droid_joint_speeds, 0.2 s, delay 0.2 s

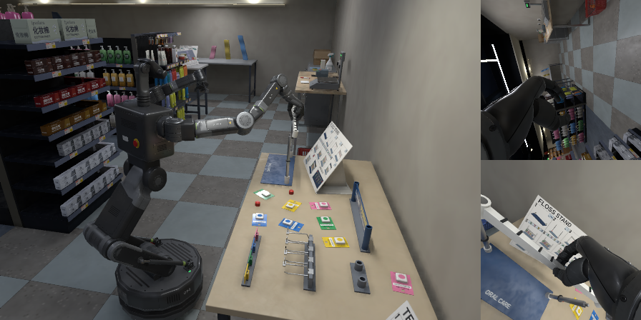R joints 93 39 -38 51 25 -102 38, 611 -510 328, -2 3 -100, 63 -77 -4, 6, tips 17 35 124, 21 56 125, 7 56 125, -10 43 56, -22 42 51. L joints 99 26 -73 60 24 -91 4, 684 348 352, 2 80 -60, -100 0 -3, 34, tips 15 -22 124, 24 -71 125, 7 -71 126, -10 -40 66, -22 -39 59. Torso joints 280. Base. Camera -876 -1425 827, 69 60 -40, 66 -75 1

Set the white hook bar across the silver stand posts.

[0.02, -0.04, -0.01, -0.06, -0.02, 0.01, 0.02, 1.00, 0.000, 0.000, 0.000, 0.000, 0.000, 0.000, 0.000, 0.000, 0.000, 0.000, 0.000, 0.000, 0.000, 0.000, 0.000, 0.00, 0.00, 0.00, 0.00, 0.00, 0.00, 0.00, 0.64, 0.000, 0.000, 0.000, 0.000, 0.000, 0.000, 0.000, 0.000, 0.000, 0.000, 0.000, 0.000, 0.000, 0.000, 0.000, 0.000, 0.000, 0.000, 0.00]
